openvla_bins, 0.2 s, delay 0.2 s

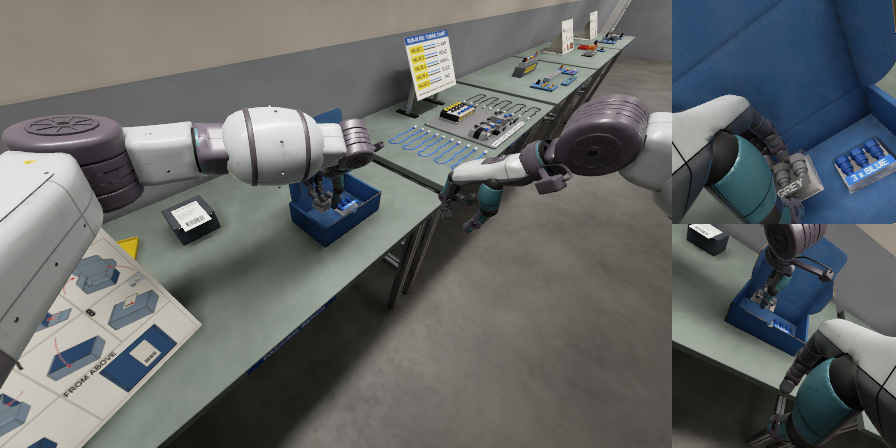R 267 -13 550, 0 72 69, -60 -55 57, 16, tips 21 33 153, 23 83 155, 9 55 93. L -30 -79 771, 0 72 70, 70 50 -51, 46, tips 21 -23 153, 30 -89 155, 6 -90 154. Base. Camera 586, 0 -72 -70

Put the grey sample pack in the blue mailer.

128 128 128 128 128 128 33 128 128 128 128 128 128 128 128 128 128 142 142 128 128 128 66 128 128 128 128 128 128 128 128 128 128 128 128
